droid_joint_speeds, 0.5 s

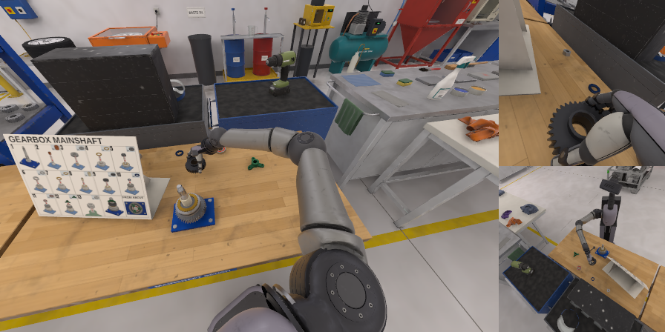R joints 97 46 67 78 -74 -32 28, 630 -130 70, -6 41 -91, 99 11 -2, 77, tips 12 -1 105, 18 87 104, 3 88 105, -11 87 102. Torso joints 774. Base. Head -35 48. Camera 118 -48 585, 55 -38 -74, -58 -82 0

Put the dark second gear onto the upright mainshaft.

[0.57, 0.22, -0.07, 0.68, -0.27, -0.30, 0.65, 0.23, 0.000, 0.000, 0.000, 0.000, 0.000, 0.000, 0.000, 0.000, 0.000, 0.000, 0.000, 0.000, -0.002, 0.000, 0.000, 0.000, 0.00, 0.00]
